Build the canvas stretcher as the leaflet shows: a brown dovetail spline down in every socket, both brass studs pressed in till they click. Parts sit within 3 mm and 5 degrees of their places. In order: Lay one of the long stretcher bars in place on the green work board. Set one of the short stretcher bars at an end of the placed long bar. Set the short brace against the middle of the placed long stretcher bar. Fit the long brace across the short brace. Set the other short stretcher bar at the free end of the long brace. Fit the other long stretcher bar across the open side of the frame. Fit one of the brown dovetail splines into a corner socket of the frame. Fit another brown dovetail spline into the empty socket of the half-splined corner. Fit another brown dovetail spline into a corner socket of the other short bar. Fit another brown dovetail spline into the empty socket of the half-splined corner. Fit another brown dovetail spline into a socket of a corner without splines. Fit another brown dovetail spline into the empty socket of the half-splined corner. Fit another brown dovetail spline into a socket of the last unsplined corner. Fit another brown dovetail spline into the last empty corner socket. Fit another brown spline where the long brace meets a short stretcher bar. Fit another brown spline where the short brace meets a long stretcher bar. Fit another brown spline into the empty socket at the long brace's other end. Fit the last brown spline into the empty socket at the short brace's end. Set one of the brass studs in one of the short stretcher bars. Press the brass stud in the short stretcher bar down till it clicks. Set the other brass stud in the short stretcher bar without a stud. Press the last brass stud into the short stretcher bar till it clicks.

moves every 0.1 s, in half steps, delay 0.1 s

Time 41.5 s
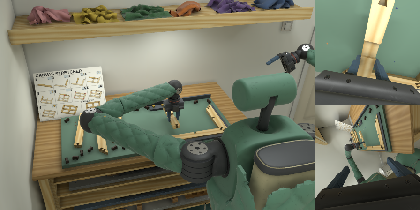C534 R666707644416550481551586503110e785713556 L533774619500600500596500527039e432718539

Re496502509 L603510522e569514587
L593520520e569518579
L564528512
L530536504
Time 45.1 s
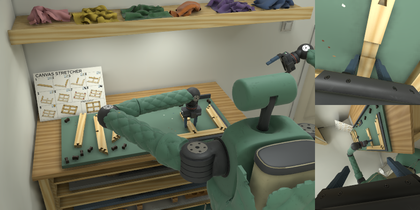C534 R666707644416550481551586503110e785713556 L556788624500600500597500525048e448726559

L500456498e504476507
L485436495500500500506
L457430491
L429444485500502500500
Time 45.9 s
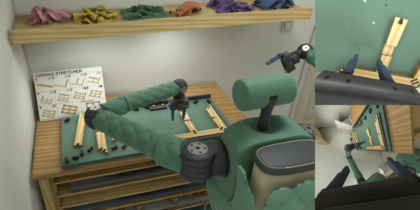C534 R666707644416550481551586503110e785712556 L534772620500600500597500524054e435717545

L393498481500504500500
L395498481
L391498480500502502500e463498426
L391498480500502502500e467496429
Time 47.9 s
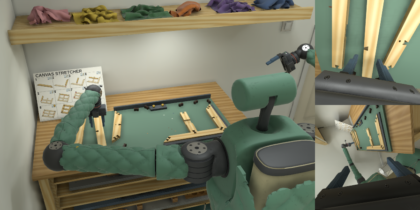C534 R666707644416550481551586503110e785712556 L420772601501600500599499512054e410715476

L393500481500502502500e499496496
L410506484
L433514487
L461512492
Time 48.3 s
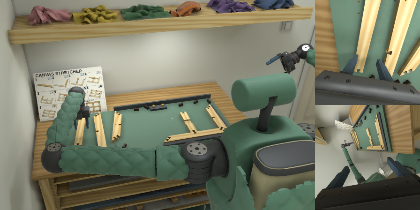C534 R666707644416550481551586503110e785712556 L398774598501600500599499511054e410715471

L485506495
hold
hold
hold
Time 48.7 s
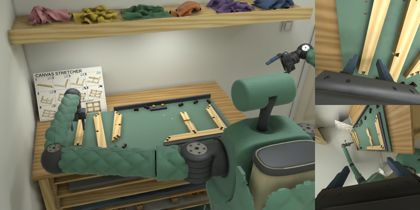C534 R666707644416550481551586503110e785712556 L396776597500600500599500511054e410715471

hold
hold
L504496499
hold
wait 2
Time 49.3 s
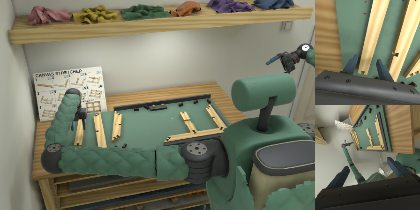C534 R666707644416550481551586503110e785712556 L396775597500600500599500511054e410715471

L502510500
L502526500500502500500
L500540500
L500542498
L502538498
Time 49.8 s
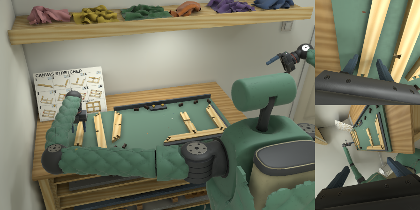C534 R666707644416550481551586503110e785712556 L396781598500600500599500510054e410716472

L502528498
L502516500
hold
hold
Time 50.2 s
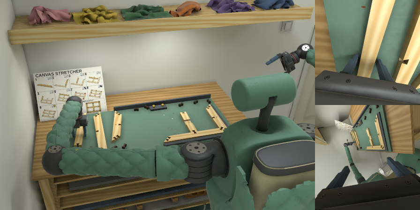C534 R666707644416550481551586503110e785712556 L396788597500600500599500510054e410718472

L502494498500500500474
hold
hold
hold
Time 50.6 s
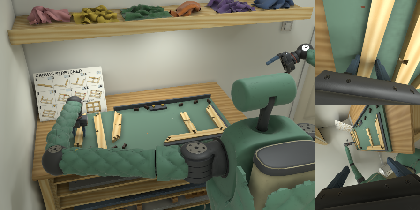C534 R666707644416550481551586503110e785712556 L396787597500600500599500510039e410718472

L502492500
L502468500
L506442501
L536430506502506500500
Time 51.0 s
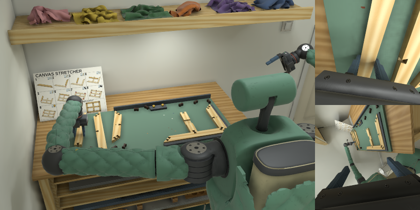C534 R666707644416550481551586503110e785712556 L396785598500600499599500510039e410718472

L573438512502514500500e500486518
L599460519502522500500e501492524
L610480522502530498500e502496534
L614494523501534496500
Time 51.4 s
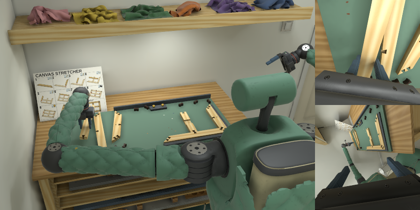C534 R666707644416550481551586503110e785712556 L409774600500600501600500501039e410715473

L616496525501536496500
L616498523501536496500
L614496521502534498500
L614496521502534498500e507498556
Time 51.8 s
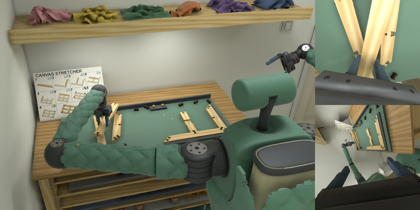C534 R666707644416550481551586503110e785712556 L433774606503600500597497476039e411716480

L612498522501534496500
L612496522501534496500
L612496522499536496500
L612498522499536496500
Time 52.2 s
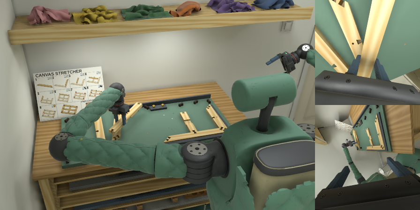C534 R666707644416550481551586503110e785713556 L460773611505600500586496449039e413716494

L616498523501536496500e520502579
L614498521501534496500
L612494522499534496500
L613498519499536496500
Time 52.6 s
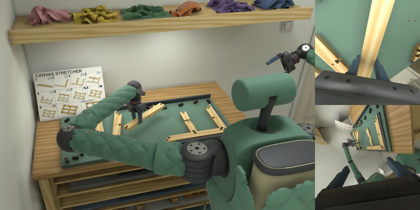C534 R666707644416550481551586503110e785712556 L481773616507600498572494431039e416716506

L611498520499536496500e537506592
L611498520499536496500
L610496522499534496500
L609498520499534496500
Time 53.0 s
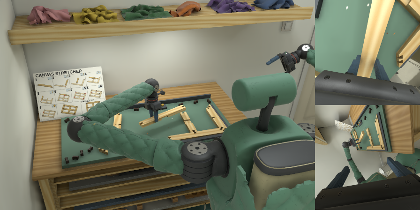C534 R666707644416550481551586503110e785712556 L505773620508600495551492414039e423717524

L609500520499532496500e554506592
L605508519500526498500
L594518517500518498500
L566534512500510498500
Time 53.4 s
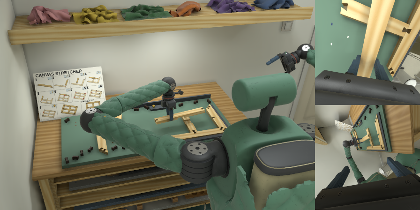C534 R666707644416550481551586503110e785713556 L531775626507599491529490405039e436720546

L534538505502504498500
L508524498
hold
hold
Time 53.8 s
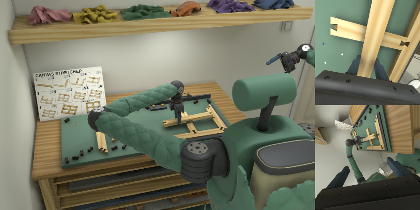C534 R666707644416550481551586503110e785713556 L538782627508599491526490404039e438723548

hold
L500500498
L500506498500502500500
L498506498
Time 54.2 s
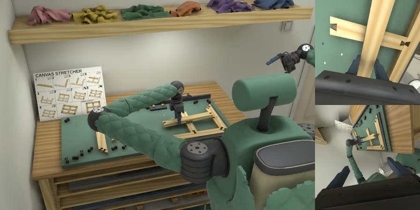C534 R666707644416550481551586503110e785713556 L538782627508599491526490404039e438723548

L498504498
L498500498
L498500500
L500502500504500501500
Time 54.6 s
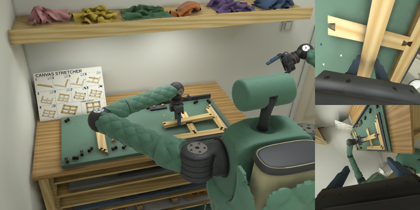C534 R666707644416550481551586503110e785713556 L538784627508599491525490404039e438724548

L502506500509500502500
L502506498513500503500e500498500
L501504496515500503500
L502502498
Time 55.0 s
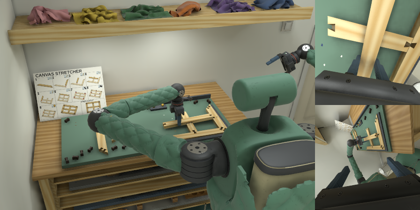C534 R666707644416550481551586503110e785713556 L538785627506600497525495403039e438724548

L503502497
L502500500500500502500
L502500500499500506500
L502500498499500506500
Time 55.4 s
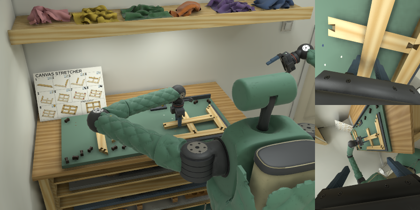C534 R666707644416550481551586503110e785712556 L539786628504600501525500403039e439723549

L502500498499500506500
L502502498
L500502498
L500502498
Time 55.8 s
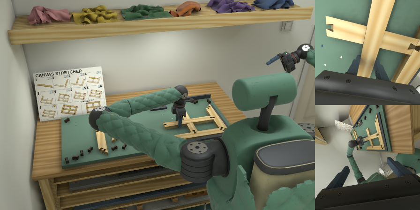C534 R666707644416550481551586503110e785712556 L539787628500600500525500403039e439723550

L500500498
hold
hold
L500498498500500500510
L500498498500500500509
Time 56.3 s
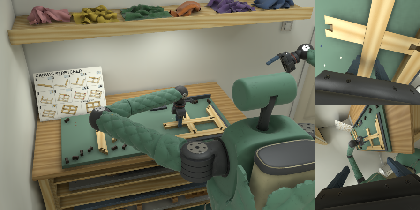C534 R666707644416550481551586503110e785712556 L539787628500600500525500403039e440723550

hold
hold
L499482496
L499454496500498500500
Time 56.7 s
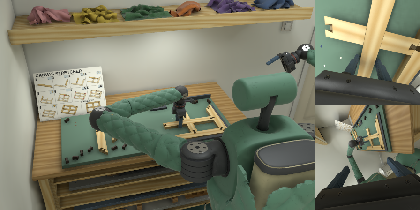C534 R666707644416550481551586503110e785712556 L539787628500600500525500403048e440723550

L485436495500492500511
L461430492500480498500
L438448488500470500500e471478464
L425468486500466500500e467482456
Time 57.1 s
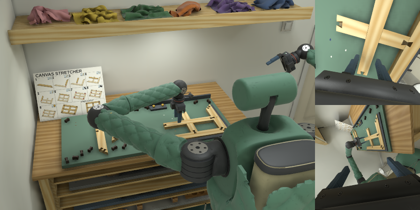C534 R666707644416550481551586503110e785712556 L536777627500600500532500405054e437719547

L417484486500462500500
L417494486500462500500
L416496484500462500500
L416498482500462500500
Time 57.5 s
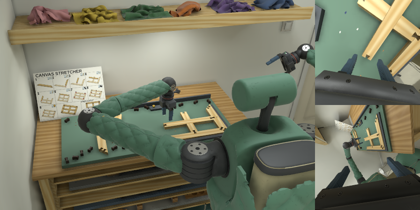C534 R666707644416550481551586503110e785713556 L519772624500600500556500417059e429716536

L418498484500462500500e475496452
Re496498509 L416498484500462500500
L416498484500462500500
L417498486500462500500
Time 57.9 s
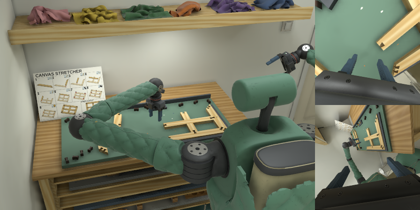C534 R666707644416550481551586503110e785713556 L502772621500600500577499436059e422715523

L414500485500460502500
L419496486500462502500
L416496484500462500500
L416498484500462500500
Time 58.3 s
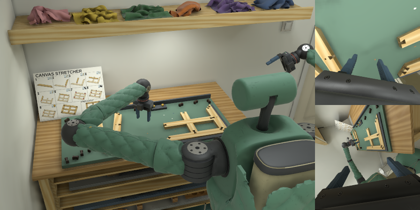C534 R666707644416550481551586503110e785712556 L482772618500600500593500463059e417716508

L416498484500462500500
L416498484500462500500
L414500485500464500500e490496463
L412502483500466502500
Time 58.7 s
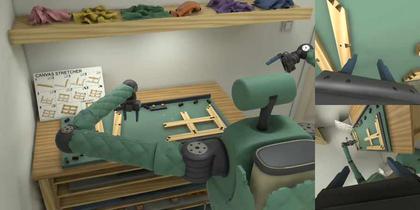C534 R666707644416550481551586503110e785712556 L467772616500600499599500487059e414716501

L419506486500474502500
L433512487500486500500
L459514491
L480508494500498500500
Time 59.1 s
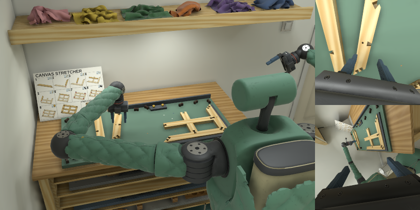C534 R666707644416550481551586503110e785712556 L450774613500600500600500505059e413716492

hold
hold
hold
L500512498
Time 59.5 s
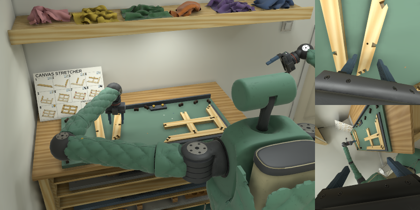C534 R666707644416550481551586503110e785712556 L448775613500600499600500506059e412716491

L500528498
L500540498
L500542498
L499538496
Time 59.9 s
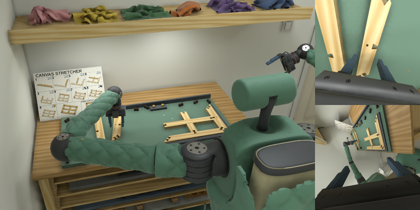C534 R666707644416550481551586503110e785712556 L448782613500600499600500506059e412718492

L500530498
L500516498
Le503500512
L500498498
